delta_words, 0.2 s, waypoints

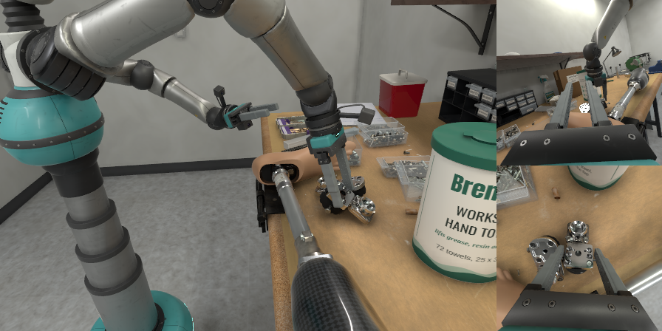R 172 359 543, 26 95 -17, -56 0 -83, 61. L 35 232 748, 67 -28 -68, -67 16 -72, 26. Camera 1311, -3 46 89, 100 8 0

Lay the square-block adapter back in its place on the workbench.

R left 2 up 8 away 1 tipaway 0 L right 1 near 1 tipaway 0
